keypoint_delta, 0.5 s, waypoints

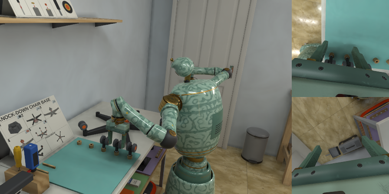R 408 630 2001, 0 100 1, -61 1 -80, 110. L -107 638 1091, -2 100 -6, -90 1 43, 66. Base. Camera 791, 2 32 95, 100 -7 0

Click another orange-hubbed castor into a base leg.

R500500500 L499500500501501501501500501 B547385541
